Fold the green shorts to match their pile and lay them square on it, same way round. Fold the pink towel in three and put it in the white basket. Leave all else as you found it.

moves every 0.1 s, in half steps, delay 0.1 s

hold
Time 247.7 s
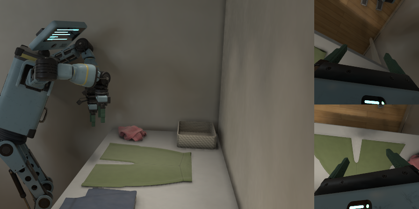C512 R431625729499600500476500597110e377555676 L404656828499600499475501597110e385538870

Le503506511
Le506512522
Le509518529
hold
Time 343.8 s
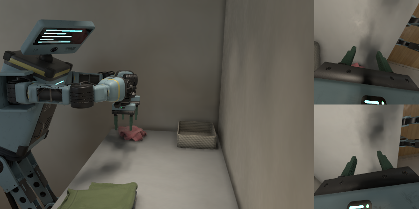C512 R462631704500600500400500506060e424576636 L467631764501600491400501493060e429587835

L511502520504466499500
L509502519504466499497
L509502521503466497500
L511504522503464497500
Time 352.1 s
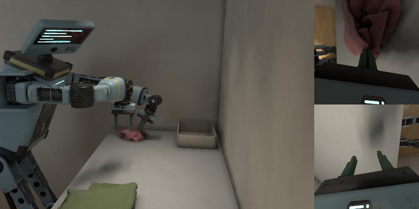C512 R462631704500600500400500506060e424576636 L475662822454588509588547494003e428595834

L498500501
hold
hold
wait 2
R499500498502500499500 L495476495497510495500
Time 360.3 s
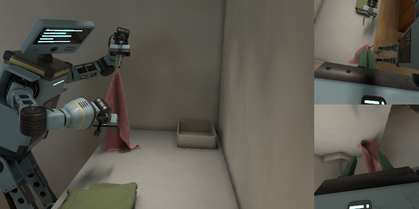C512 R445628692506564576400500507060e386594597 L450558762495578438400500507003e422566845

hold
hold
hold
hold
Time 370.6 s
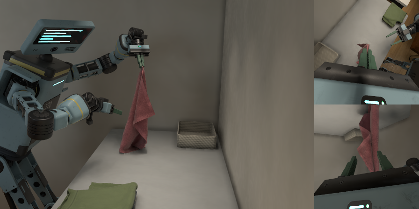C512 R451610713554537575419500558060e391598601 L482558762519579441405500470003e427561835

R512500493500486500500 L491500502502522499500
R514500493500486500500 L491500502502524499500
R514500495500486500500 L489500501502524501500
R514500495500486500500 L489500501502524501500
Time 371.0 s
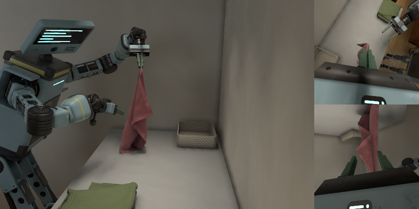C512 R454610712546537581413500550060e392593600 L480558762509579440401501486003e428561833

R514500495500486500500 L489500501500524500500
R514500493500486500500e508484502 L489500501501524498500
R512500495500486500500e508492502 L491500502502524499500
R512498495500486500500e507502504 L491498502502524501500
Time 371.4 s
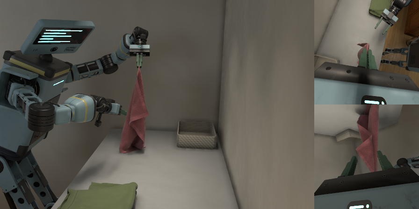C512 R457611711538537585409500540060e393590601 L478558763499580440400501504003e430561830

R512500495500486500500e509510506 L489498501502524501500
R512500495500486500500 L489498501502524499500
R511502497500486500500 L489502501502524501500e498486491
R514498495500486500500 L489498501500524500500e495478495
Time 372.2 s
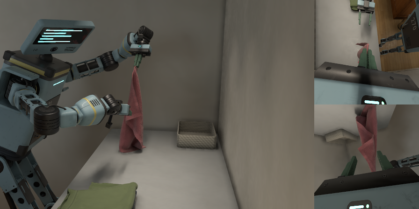C512 R463611709519537591402500521060e398596605 L474558763478581446408501538003e430555825

R514498495500486500500 L489498501502522499500e494478490
R513500497500486500500 L489500501502524501500e497478487
R512504495500486500500 L491504502502524501500e498482483
R514500495500486500500 L491500502502524501500e499482481
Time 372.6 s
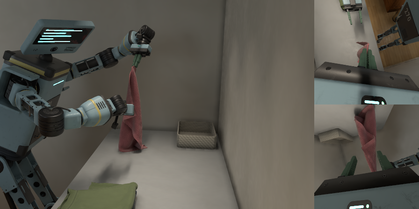C512 R465611708509537592401500510060e401598609 L472559764469582451416501554003e430550822

R514498493500486500500 L489496501501524498500e498486485
R512500495500486500500 L489500501501524498500e496476484
R512502495500486500500 L491502502502524501500e491466481
R514502495500486500500 L491500502502522501500e487456480
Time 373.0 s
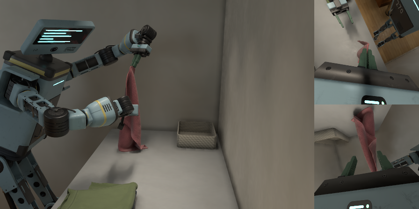C512 R468611707499537593400500499060e405598613 L470558764462582458426501568003e429545819

R514500495498488499500 L489498501502522501500e483456479
R511498497500488500500 L489498501502522499500e482454474
R507500498500492500500 L495500503501514498500e488470482
hold
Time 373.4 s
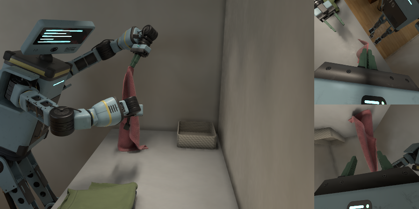C512 R471611706491537592401500490060e409598617 L468558764456583466438500579003e425537814

L499500502
hold
hold
hold
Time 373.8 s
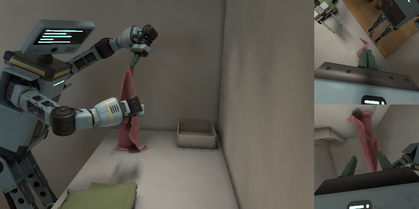C512 R471611706490537592401500490060e409598617 L468558764456583465438501579003e425536815

hold
hold
hold
hold
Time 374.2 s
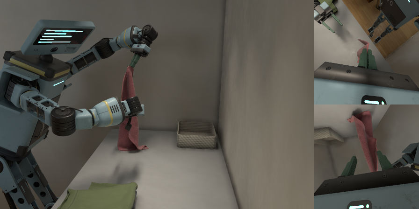C512 R471611706491538592401500490060e409598617 L468558764456583465438500579003e425536815

hold
hold
hold
hold
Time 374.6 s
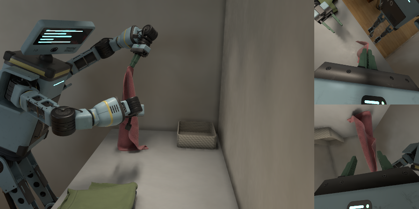C512 R471611706491538592401500490060e409598617 L468558764456583465438500579003e425536815

hold
hold
hold
hold
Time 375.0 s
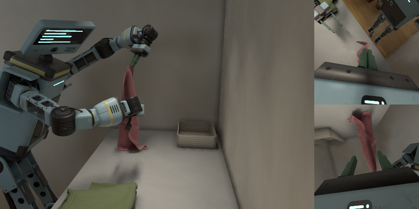C512 R471611706491538592401500490060e409598617 L468558764456583465438500579003e425536815

hold
hold
hold
hold
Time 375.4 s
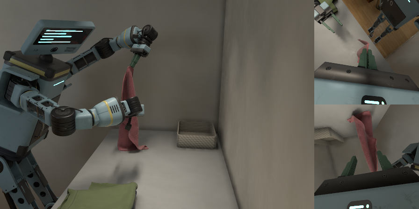C512 R471611706491538592401500490060e409598617 L468558764456583465438500579003e425536815

hold
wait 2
R478506521502498501497
R458512542504498501500
R451514551504498501500
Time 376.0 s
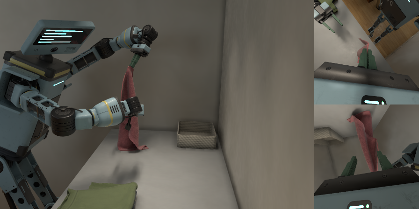C512 R468612709490537592401500489057e408600616 L468558764456583465438500579003e425536815

R454512548504498501495
R458512547506498500500e496512501
R465512545506498500500
R472510542504498501500
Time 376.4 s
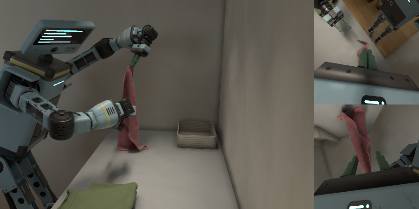C512 R459614719489533594401500488052e407603617 L468558764456583465438500579003e425536815

R478510542504496501497
R483510541
R488510538
R492508537
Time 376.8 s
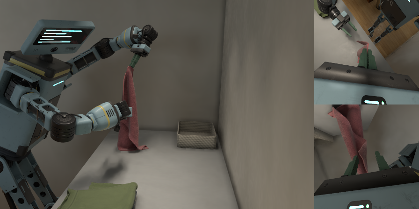C512 R454616728487531594401500486049e409606620 L468558764456583465438500579003e425536815

R493508535
R493508535e512500516
R493506533500500500497e512498516
R495504534e512500518
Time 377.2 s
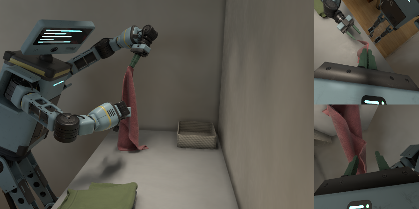C512 R452618735487531594401500486049e412606624 L468558764456583465438500579003e425536815

R497506532e511502520
R500506531
R499504527
R500502516
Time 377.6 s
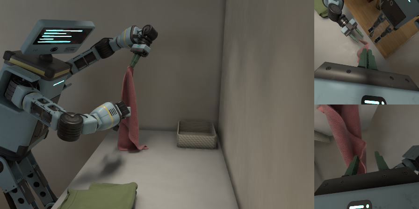C512 R452619742486531594401500486046e414607629 L468558764456583465438500579003e425536815

hold
hold
hold
hold
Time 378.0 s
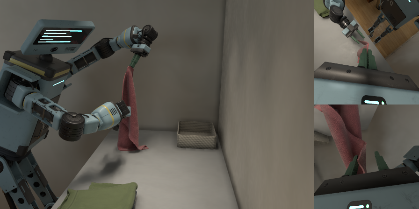C512 R452619744487531594401500486046e415607629 L468558764456583465438500579003e425536815

hold
R500500500500500500492
hold
R502502501
hold
R500500500500500500492
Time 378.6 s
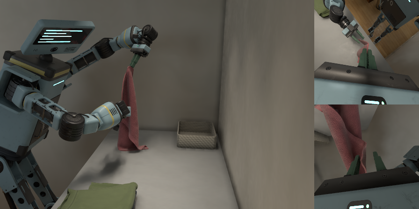C512 R452620744487531594401500486038e415607629 L468558764456583465438500579003e425536815

hold
R502500501
hold
R499500502500500500493
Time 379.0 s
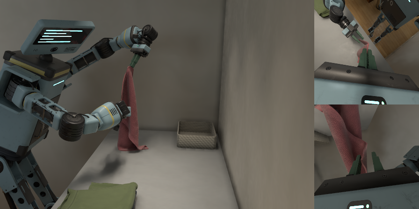C512 R452620744487531594401500486030e415607629 L468558764456583465438500579003e425536815

R499500502
hold
hold
R500500500500500500492
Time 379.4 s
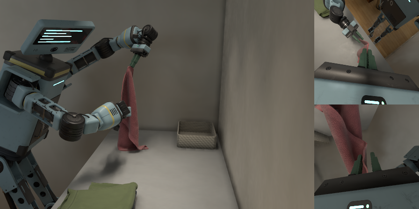C512 R452620744487531594401500486023e415607629 L468558764456583465438500579003e425536815

hold
R502500501500500500493
hold
hold
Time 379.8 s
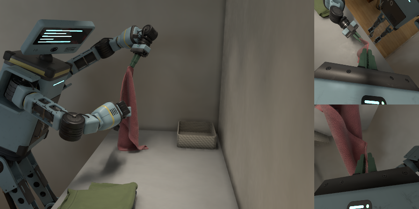C512 R453620744487531594401500486007e415607630 L468558764456583465438500579003e425536815

R500500500500500500495
R500502500
hold
hold
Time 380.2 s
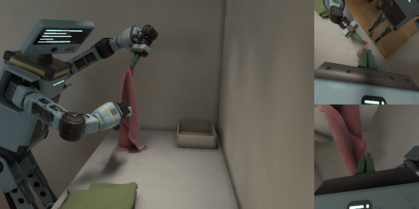C512 R453620744487531594401500486003e415607630 L468558764456583465438500579003e425536815

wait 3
R497488479494502500500 L490500497499492502500
R493474457485504500500 L483502493499482502500
R491468448480506497500 L477500494500478500500
R486470451480504497500e489440458 L477502494500478500500
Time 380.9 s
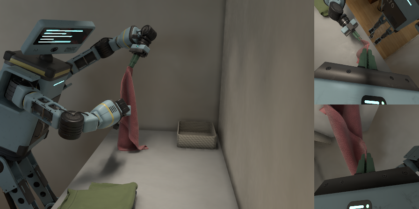C512 R452616738489537592401500488003e414600623 L465559763459583462432500573003e423535821

R486470451482504499500e488440460 L477502492498478501500
R489468449482504499500 L477502492498478501500
R486468451482504499500 L477502494500478500500
R483464454480506499500 L475500493500478500500
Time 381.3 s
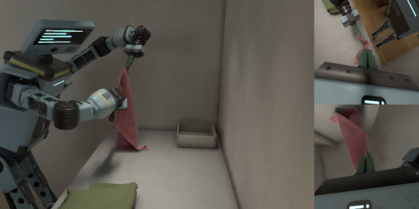C512 R449610728492550586400500491003e410589615 L460559762465582455421500562003e418534830

R483466456480506499500 L475502491499478502500
R483464456482504499500 L475502491498478501500e471488532
R483464456482504499500 L475502491498478499500e468488533
R482462458482504499500 L473500493500478500500e477500533
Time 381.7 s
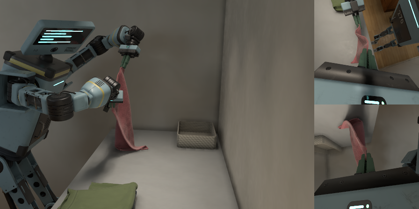C512 R446602718496562579400499495003e406579610 L455559760473582450412500548003e412532837

R480462459482504499500 L471502492499480502500e485512531
R480460457484506500500 L471502492498484501500e488516530
R478456457485506500500 L472502490498484499500e490518528
R476450458485504500500 L470500488500484500500e491516525
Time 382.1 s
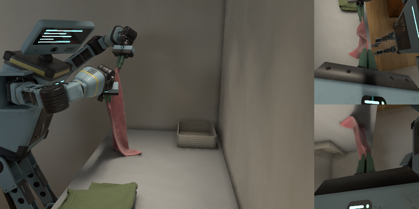C512 R441594709499571570400500499003e401571606 L449560758479582446407500536003e409535843

R472450457484504500500 L468502489499484502500e492514521
R470450459484504500500 L468502489499484502500e488510522
R471452461485504502500 L470502490498484499500e487508519
R471452463485506502500 L467502491498484499500e489510518
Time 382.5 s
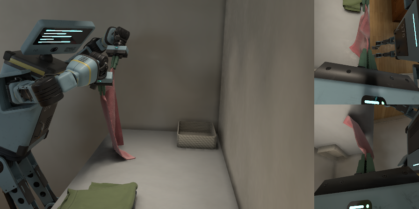C512 R435583700501579561400500502003e396564604 L442560756486581444403500524003e407537847

R470456467484506500500 L467504491499484502500e493514517
R468458471484504500500 L467500491500484500500e494512515
R470468473485504502500 L467502493500484500500e490508514
R471472478485506500500 L467504493499486502500e490508514
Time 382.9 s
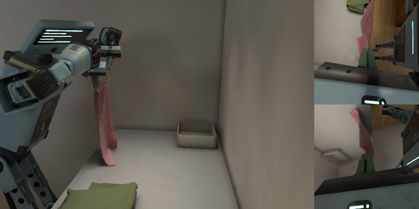C512 R429574693502586552400500505003e393558603 L435561754493581442401500513003e405540851

R470476482490504499500 L467502493500492500500e495508511
R469480485494500500500 L468502496500496500500e495506509
R471484486496500501500 L468504496
R470486488494500500500 L468504496
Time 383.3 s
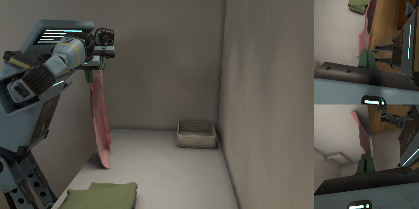C512 R422569689503589546400500507003e390555602 L428561753496581442400500507003e404541853

R470484488494500500500 L466502495
R468484489496500501500 L466504495
R468488489496500501500 L468504497
R467490491496500501500 L468504497e503510503
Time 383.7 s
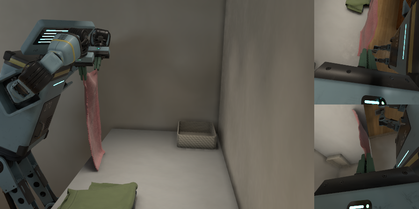C512 R416566687503591542400500507003e387553601 L421562752496581442400500507003e402540854

R469490494496500501500 L466504497
R468492496496502501500 L468506497
R468494497496502501500 L467504499
R468496497496500501500e486490496 L467504499
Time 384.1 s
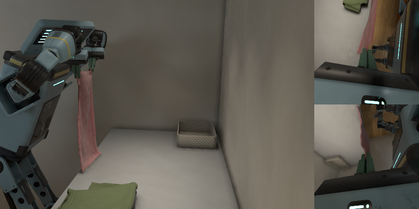C512 R408564685503592539400500507003e385551600 L413563751496581441400500507003e401542855

R480498499 L480502499
R494500500
hold
hold
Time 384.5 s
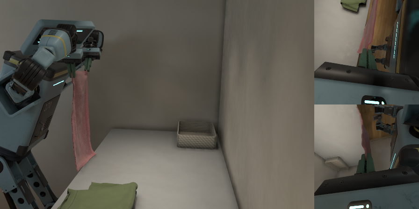C512 R405563685503593537400500507003e384550600 L410563751496581441400500507003e401541855

hold
hold
L499500502
R499498502 L499500502
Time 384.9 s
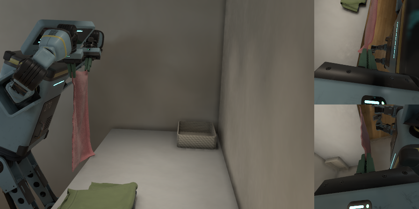C512 R405563685503593538400500507003e384550600 L410563751496581441400500507003e401541856

hold
hold
hold
hold
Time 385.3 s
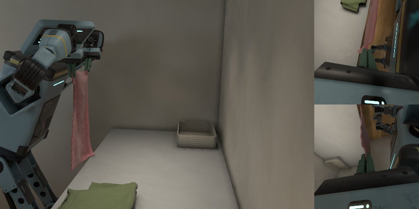C512 R405563685502593538400500507003e384550600 L410563751496581441400500507003e401542856

hold
hold
hold
hold
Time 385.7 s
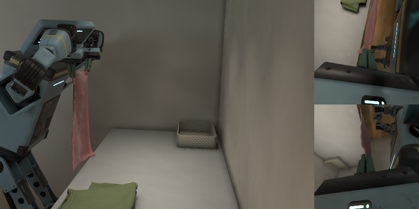C512 R405563685502593538400500507003e384550600 L410563751496581441400500507003e401542856

hold
hold
hold
hold
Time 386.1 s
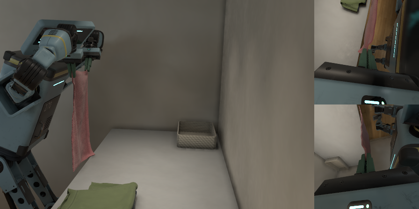C512 R405563685502593538400500507003e384550600 L410563751496581441400500507003e401542856

hold
hold
hold
hold
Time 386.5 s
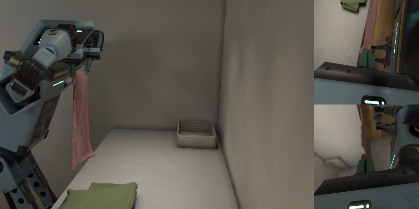C512 R405563685502593538400500507003e384550600 L410563751496581441400500507003e401542856

hold
hold
hold
hold
hold
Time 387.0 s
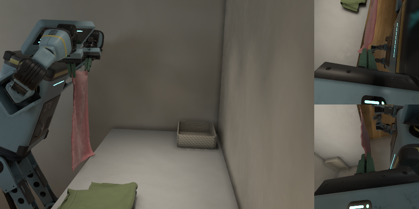C512 R405563685502593538400500507003e384550600 L410563751496581442400500507003e401542856

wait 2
R515498498 L515496500
R532494496 L530494498
R540494496 L540494498
R542496497 L542496497
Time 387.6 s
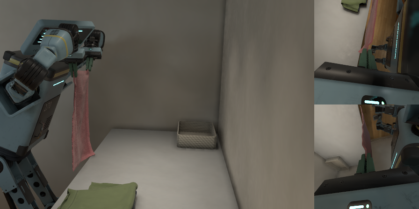C512 R410562685502593538400500507003e386550601 L414562751496581442400500507003e403542854

R540498496 L542498497
R540498496 L542498499e511498489
R542498497 L542498499e508498492
R544500497 L542500497
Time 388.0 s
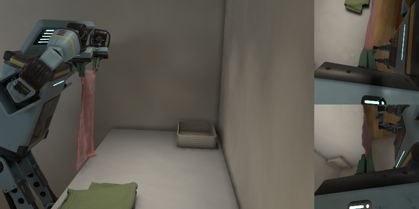C512 R418562684502593538400500507003e390551603 L423562750495581442400500507003e405542852

R545504495e511500507 L545506495501500498500
R547510496499502498500 L547510496
R549518496499502496500 L549518496501498496500
R549526496 L551524497
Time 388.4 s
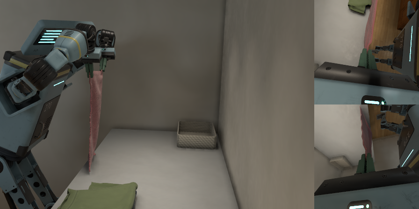C512 R428564683503593537400501507003e393551605 L433563750496581442400501508003e409544849

R551532497501500498500 L551532497
R551534497501500498500 L551536497501500498500e515510492
R551536497501500496500 L551538497501500496500
R549536496 L549536496
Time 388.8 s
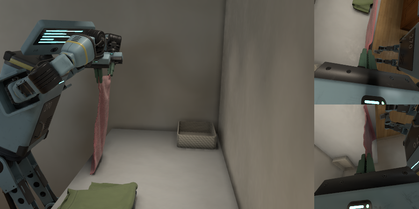C512 R439571683504593537400502507003e397555606 L444571749498582442400502507003e413546847

R549538496499502496500 L549538496501498496500
R551538497 L551536497502498494500
R549540496497502495500e512510507 L549538496
R549540496e512510507 L549542496501500496500
